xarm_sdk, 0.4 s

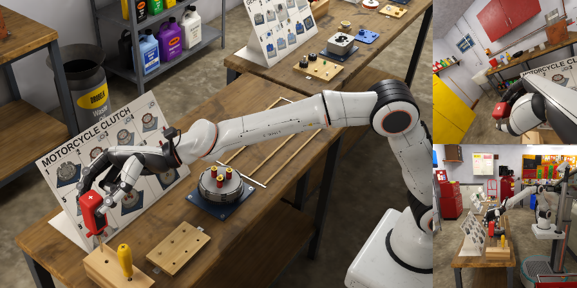R 672 586 290, 3 90 -44, 100 -3 0, 36, tips 18 38 179, 32 95 177, 5 96 175, -14 57 94, -30 56 84. Base. Camera -9 1026 1108, 46 -61 -65, -80 -61 0
arm.set_servo_cartesian([672.1, 585.6, 289.7, -179.7, -63.9, 88.1])
arm.set_gripper_position(223)
arm.move_thumb(18.2, 38.5, 179.2)
arm.move_index(31.8, 95.0, 176.9)
arm.move_middle(4.7, 96.0, 175.1)
arm.move_ring(-14.1, 57.1, 93.8)
arm.move_little(-29.9, 55.8, 84.3)
base.move(0.0, 0.0, 0.0)

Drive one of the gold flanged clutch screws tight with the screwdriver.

arm.set_servo_cartesian([671.0, 585.1, 291.3, -179.8, -63.9, 88.1])
arm.set_gripper_position(132)
arm.move_thumb(20.1, 71.5, 170.1)
arm.move_index(30.9, 80.7, 173.0)
arm.move_middle(5.4, 81.0, 169.3)
arm.move_ring(-14.2, 57.2, 94.0)
arm.move_little(-29.5, 55.7, 84.2)
